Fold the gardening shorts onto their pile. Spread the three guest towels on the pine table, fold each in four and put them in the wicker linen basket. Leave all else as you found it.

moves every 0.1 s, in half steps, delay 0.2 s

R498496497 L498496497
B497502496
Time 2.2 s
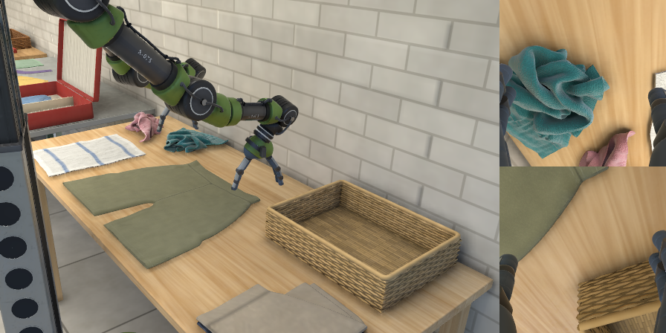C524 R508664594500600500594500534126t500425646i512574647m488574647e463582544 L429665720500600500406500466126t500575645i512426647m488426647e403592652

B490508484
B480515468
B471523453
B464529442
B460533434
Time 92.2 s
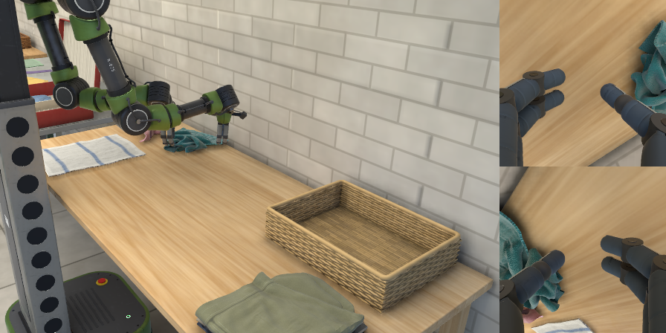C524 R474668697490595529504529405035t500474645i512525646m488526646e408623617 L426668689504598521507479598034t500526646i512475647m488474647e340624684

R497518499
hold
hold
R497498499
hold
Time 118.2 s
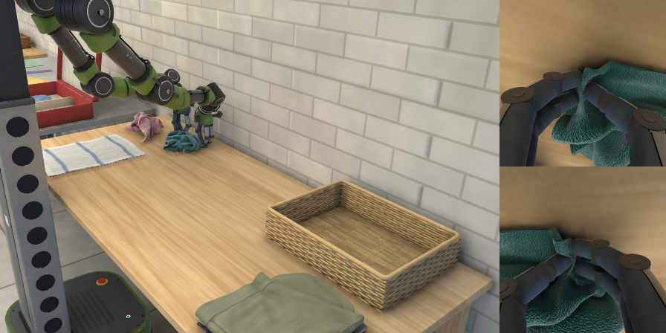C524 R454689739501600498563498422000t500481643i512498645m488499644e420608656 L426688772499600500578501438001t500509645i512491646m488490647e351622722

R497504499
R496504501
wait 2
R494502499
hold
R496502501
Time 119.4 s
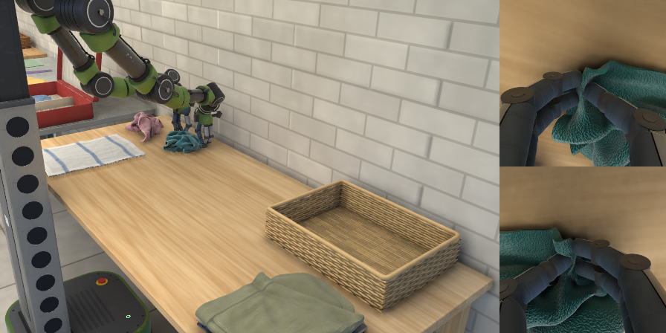C524 R454689740501600498563498422000t500482643i512498645m488499644e420607657 L426688772499600500578501438001t500509645i512491646m488490647e351622722

hold
hold
R496502498
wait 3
R493494497504494492500 L498492497501500497500
R491484494507490486500 L495482496501502497500
R490472492511492483500 L494470494502504496500
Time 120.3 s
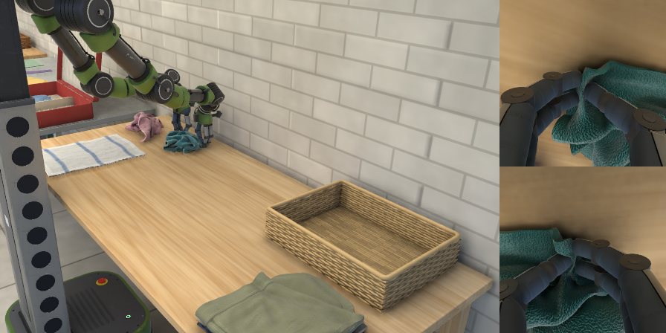C524 R453689740502600498563497423000t500482643i512498645m488499644e419608657 L426688772500600500578500438001t500509645i512491646m488490647e351622722

R489458490512498485500 L493460493504506492500
R490450488512502490500 L493452490506506491500
R490444488513504494500 L491446489508506490500
R488438486511506495500 L491438489510506489500
R488432486511506495500 L490434488511506488500
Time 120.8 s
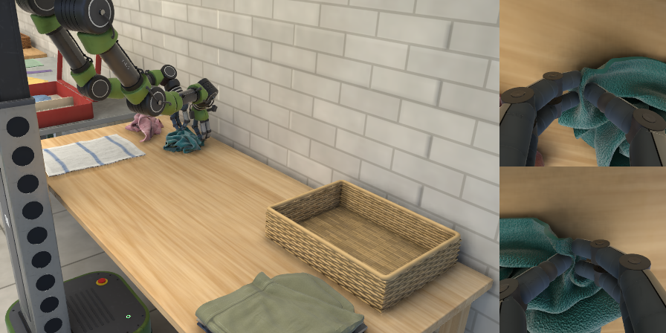C524 R452683739511599506565497424000t500482643i512498645m488499644e414616649 L425682771504600503576499435001t500509645i512491646m488491647e348624719

R487426484510504493500 L490428488512508485500
R486422483511502491500 L487424484513508484500
R485418481512502490500 L486420483515508483500
R487418480513502487500 L487420480517508482500
R487418477512502485500 L489420479517506482500
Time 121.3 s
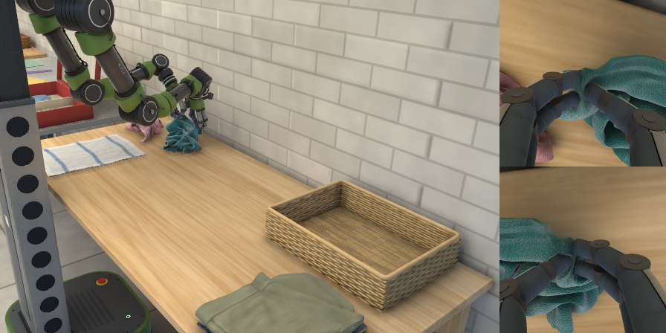C524 R449667736517597514563500422000t500482643i512498645m488499644e408622640 L423666768516598512572497431001t500509645i512491646m488491647e342628713

R486420475512500482500 L487420477518506481500
R488420474514500481500 L488420474520506482500
R489422472516500480500 L487420473521506481500m500522489
R490420471517500479500 L489420472520506480500
R490420471517500479500 L489420472520506480500
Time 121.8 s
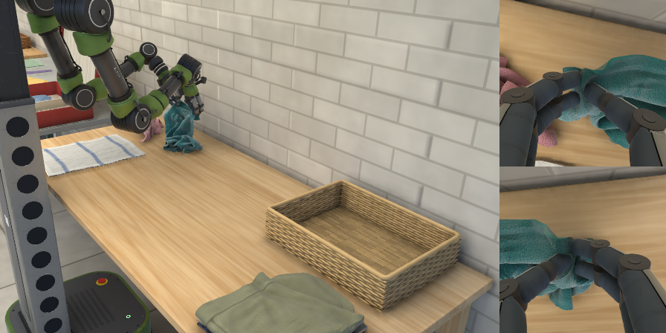C524 R447651732528593523562500422000t500482643i512498645m488498644e404626635 L421651765528593523569497428001t500509645i512491646m488491647e337630708

R490420471516500477500 L491420472518504481500
R490422471516500477500i500482489 L491420472520504482500
R491420472518500476500 L491420472518504483500
R491422472517500479500 L491420472518504483500
R493420471517500479500 L492420474515504486500
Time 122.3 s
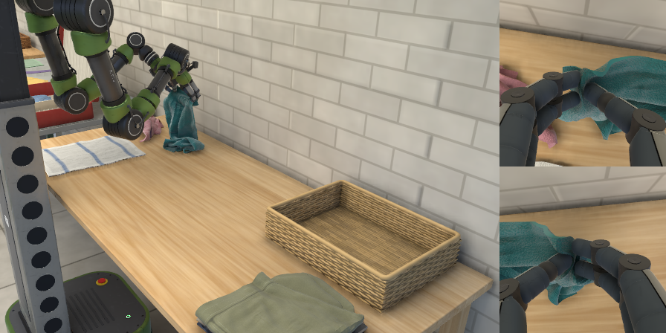C524 R446635727542584534562500422000t500482643i512498645m488498643e399629628 L419635759542584534566498425000t500509645i512491646m488491647e332632702

R493422471516500480500 L492420474513504487500
R494420473516500480500 L492420474510504486500
R494420473514500481500 L495420474508506487500
R494420473512500482500 L495420474505506489500
R496420472512500485500 L495420474503508491500
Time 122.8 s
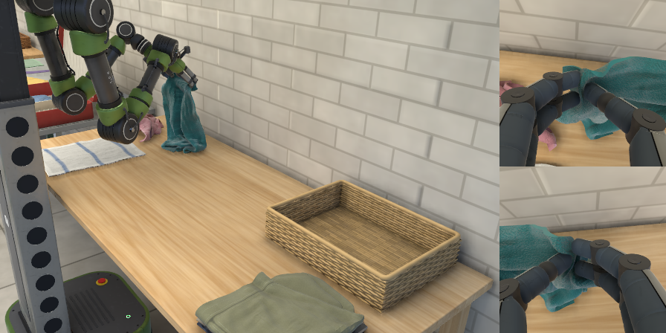C524 R445617721555571544563500422000t500482643i512498645m488498643e395631622 L418616754552575541563498423000t500509645i512491646m488491647e331632701

R497422473509502485500 L496418476501512490500
R499422472507502486500 L496420476497514492500
R497424473505502485500 L496422476497518492500
R498426475503500486500 L496426479496520493500
R499432477500500488500 L497434481495522492500
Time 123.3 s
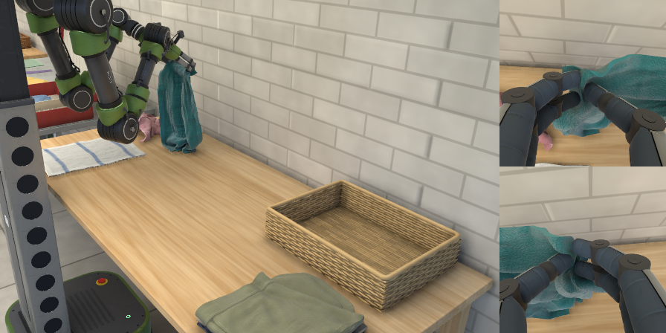C524 R444600716562562548562498422000t500482643i512498645m488498643e396630624 L418600749560571536556494418000t500509645i512491646m488491647e337630707

R500438478497500488500 L498438482496522491500
R500446481493500490500 L499446484501520490500
R499452484492500488500 L499452484505516489500
R500460488495500489500 L501460487512512490500
R499468491498498489500 L501468490517506489500
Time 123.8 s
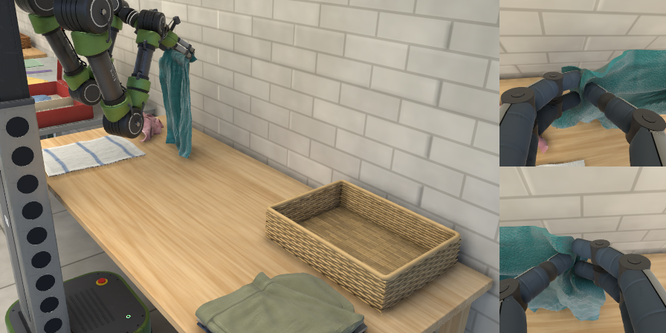C524 R444589712567558547562492422000t500482643i512498645m488498643e398628630 L418589746569568527544490411000t500509645i512492646m488492647e342627715

R500478493499498491500 L501478494
L501488494
hold
L501496497502502499500
hold
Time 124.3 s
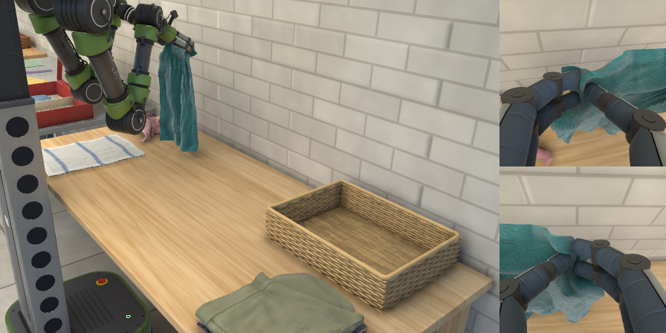C524 R445584711570554547562487423000t500482643i512498645m488498643e400627634 L418584744573561529540495409000t500509645i512492646m488492647e343626716

hold
hold
hold
hold
hold
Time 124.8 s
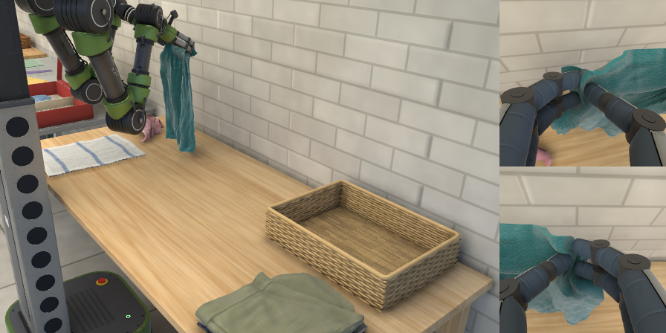C524 R445584711570554547562487423000t500482643i512498645m488498643e400627634 L418584744574561529540495408000t500509645i512492646m488492647e343626716

hold
hold
hold
hold
hold
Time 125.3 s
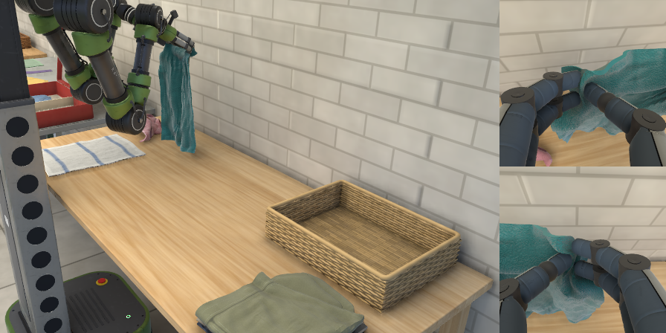C524 R445584711570554547562487423000t500482643i512498645m488498643e400627634 L418584744574561529540495408000t500509645i512492646m488492647e343626716

hold
hold
hold
hold
hold
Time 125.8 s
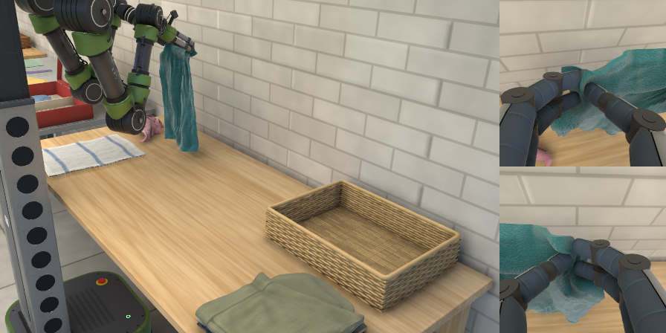C524 R445584711570554547562487423000t500482643i512498645m488498643e400627634 L418584744574561529540495408000t500509645i512492646m488492647e343626716

hold
hold
hold
hold
hold
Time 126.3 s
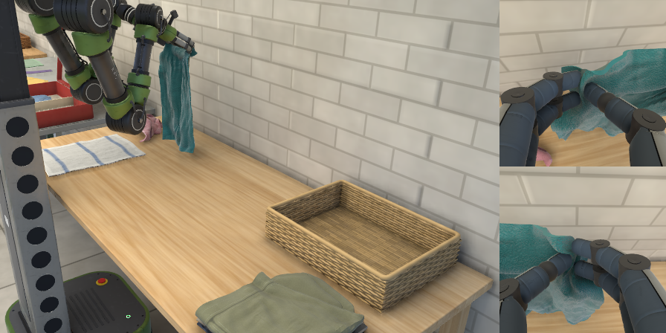C524 R445584711570554547562487423000t500482643i512498645m488498643e400627634 L418584744574561529540495408000t500509645i512492646m488492647e343626716

hold
hold
hold
hold
hold
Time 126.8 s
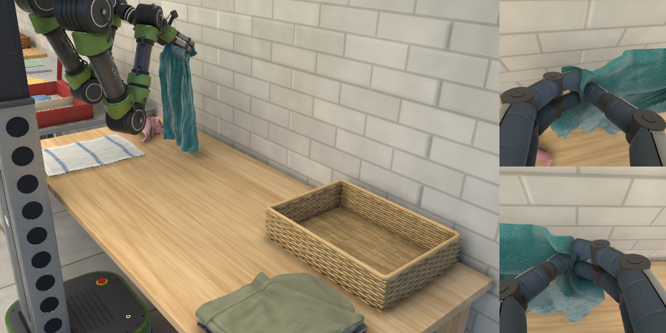C524 R445584711570554547562487423000t500482643i512498645m488498643e400627634 L418584744574561529540495408000t500509645i512492646m488492647e343626716

hold
hold
hold
hold
hold
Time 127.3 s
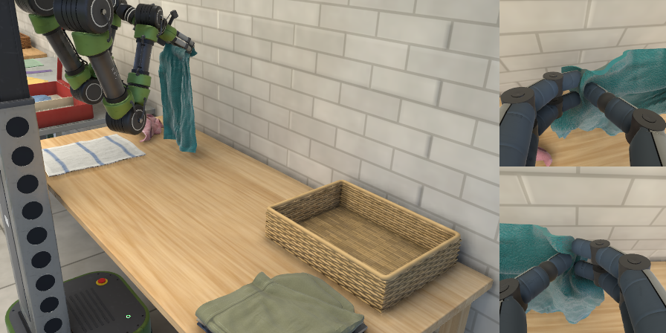C524 R445584711570554547562487423000t500482643i512498645m488498643e400627634 L418584744574561529540495408000t500509645i512492646m488492647e343626716

hold
hold
hold
hold
hold
B500499500
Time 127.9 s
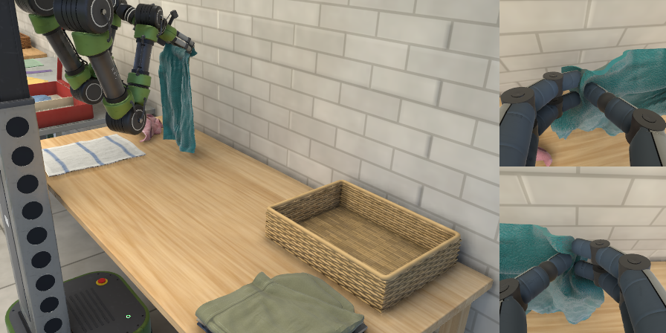C524 R445584711570554547562487423000t500482643i512498645m488498643e400627634 L418584744574561529540495408000t500509645i512492646m488492647e343626716

B498495500
B495488500
B491479500
B488471501
L501494487 B485464501
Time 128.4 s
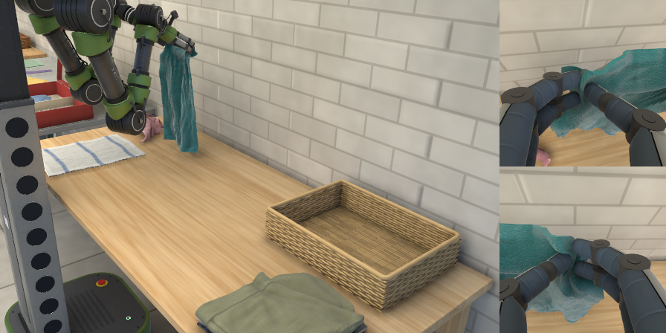C524 R446584707570554546562486423000t500482643i512498645m488498643e401627629 L419584741574561528540495408000t500509645i512492646m488492647e345626711

B483457501
B480451501
B478446501
B476443501
B475439501
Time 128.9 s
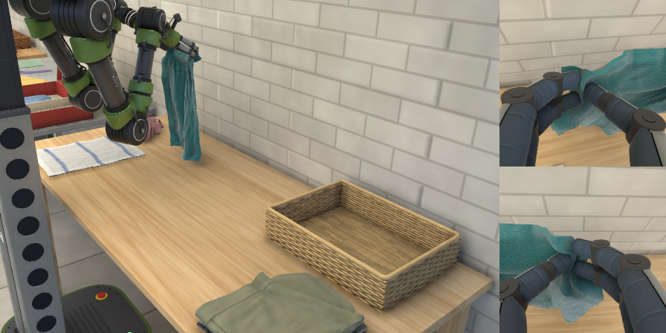C524 R452584682570554547562486423000t500482643i512498645m488498643e408627604 L426584715574561529540495408000t500509645i512492646m488492647e351626686

B474436501
B474435501
B473435501
B473435501
B474436501
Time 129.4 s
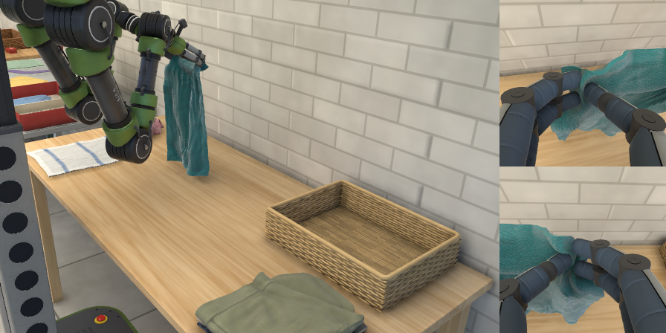C524 R461584650570554547562487423000t500482643i512498645m488498643e415627576 L434584683574561529540495409000t500509645i512492646m488492647e358626658

B475439501
B477442501
B478446501
B480452501
B483458501
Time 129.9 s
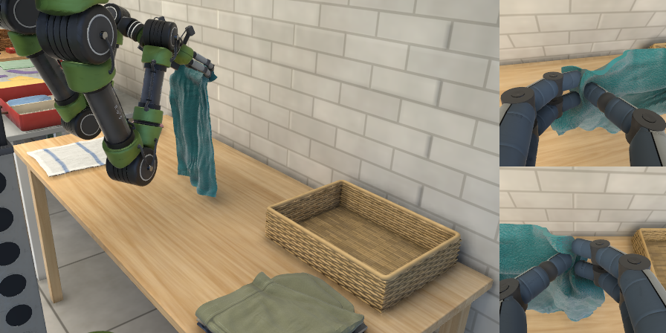C524 R471584612569554548563487423000t500482643i512498645m488498643e427627535 L444584646573561530541495409000t500509645i512492646m488492647e369626617

B486464500
B488471500
B491479500
B495487501
hold
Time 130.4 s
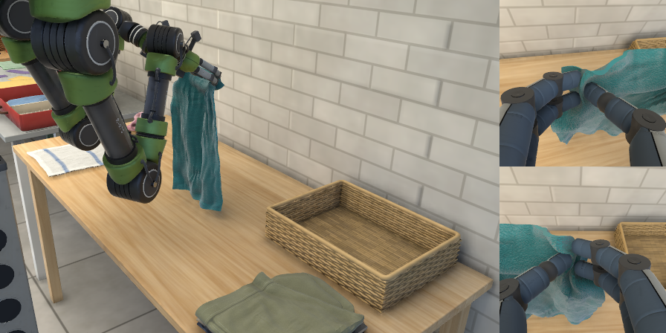C524 R476584594569554548563487423000t500482643i512498645m488498643e432627517 L449584627573561530541496409000t500509645i512492646m488492647e374626598

hold
hold
hold
hold
hold
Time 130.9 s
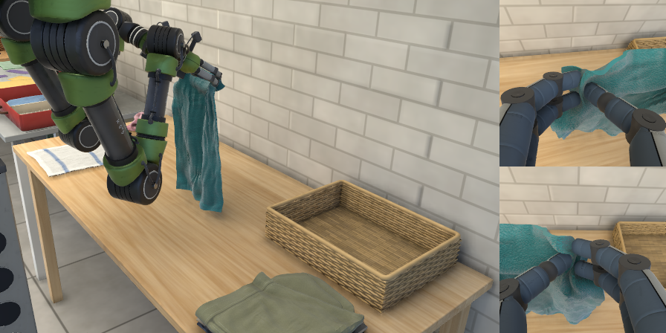C524 R476584594569554547563486423000t500482643i512498645m488498643e432627516 L449584627573561530541495409000t500509645i512492646m488492647e374626597

hold
hold
hold
hold
hold
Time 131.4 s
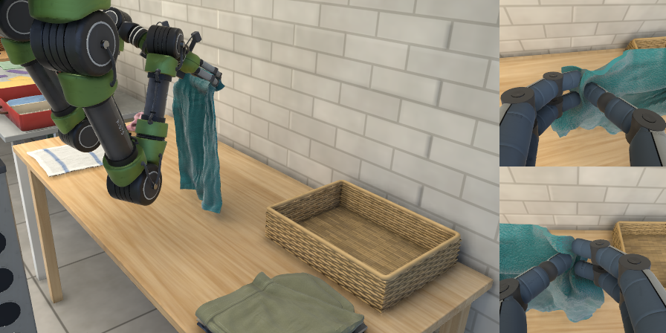C524 R476584593569554548563487423000t500482643i512498645m488498643e432627516 L449584626573561530541495409000t500509645i512492646m488492647e374626597

hold
hold
hold
hold
hold
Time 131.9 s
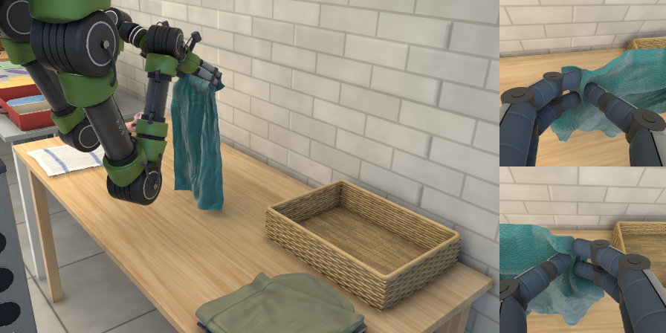C524 R476584593569554548563487423000t500482643i512498645m488498643e432627516 L449584626573561530541495409000t500509645i512492646m488492647e374626597

hold
hold
hold
hold
hold
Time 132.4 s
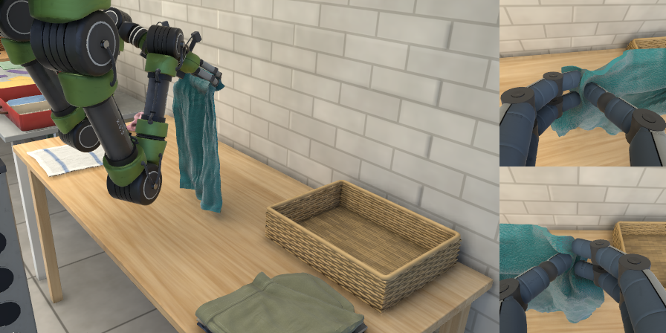C524 R476584593569554548563487423000t500482643i512498645m488498643e432627516 L449584627573561530541495409000t500509645i512492646m488492647e374626597

hold
hold
hold
hold
hold
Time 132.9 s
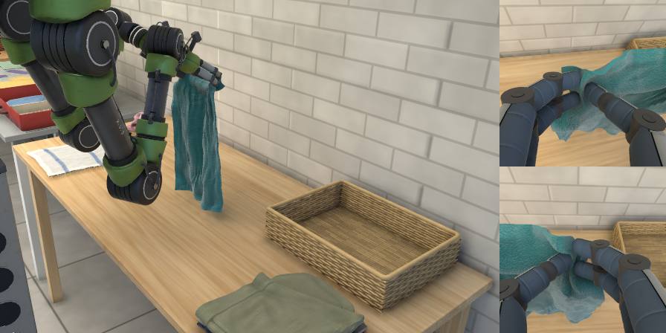C524 R476584593569554548563487423000t500482643i512498645m488498643e432627516 L449584627573561530541495409000t500509645i512492646m488492647e374626597

hold
hold
hold
hold
hold
